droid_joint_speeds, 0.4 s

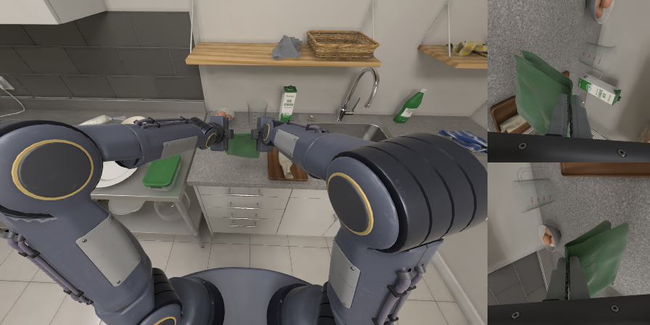R joints -63 36 -50 101 25 10 -99, 588 -21 262, 76 22 -62, -63 -1 -78, 2. L joints -38 22 -26 105 -26 8 -63, 585 86 262, 76 -24 -61, 63 1 78, 3. Torso joints 592. Base. Head 3 48. Camera 51 4 694, 67 3 -74, 5 -100 0

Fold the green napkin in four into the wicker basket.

[-0.44, -0.07, -0.58, -0.32, -0.05, 0.57, 0.10, 1.00, -0.16, -0.22, 0.10, -0.38, 0.01, 0.64, -0.03, 0.99, 0.001, 0.000, 0.000, 0.000, 0.00, 0.00]
